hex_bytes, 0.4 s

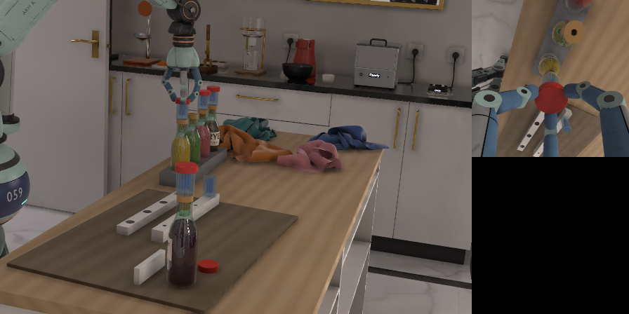R -132 354 2002, 3 100 2, 92 -2 -39, 35, tips 0 -25 145, 23 14 145, -22 13 145. Base. Camera 604, 2 25 97, 100 -6 0

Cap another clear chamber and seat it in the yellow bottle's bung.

7FE8018157FF8047E4C928006788CB9C691A93763A90B936800800800
